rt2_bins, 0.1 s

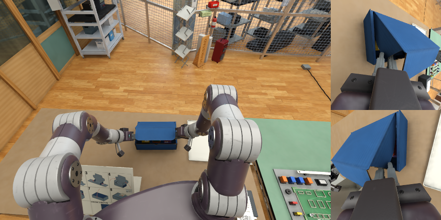R 434 -205 128, 39 45 -80, -13 -84 -53, 13. L 496 6 126, 23 -64 -73, -44 -74 51, 13. Base. Camera 15 -22 918, 61 -19 -77, -29 -96 0

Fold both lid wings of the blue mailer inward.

0 127 128 126 128 126 127 229 127 128 125 128 128 128 229 128 128 128
